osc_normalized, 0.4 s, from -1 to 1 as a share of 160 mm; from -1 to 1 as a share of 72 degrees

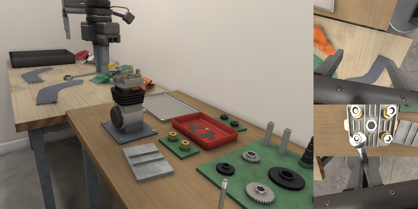R 404 1 201, 0 0 -100, 29 -96 0, 13. L 419 281 266, 0 1 -100, -100 -6 0, 90. Base. Camera 235 -590 339, 47 80 -37, 87 -49 3

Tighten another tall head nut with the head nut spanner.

[-0.011, 0.058, 0.001, 0.000, 0.000, -0.137, 1.00, 0.000, 0.000, 0.000, 0.000, 0.000, 0.000, -0.63, 0.000, 0.000, 0.000]
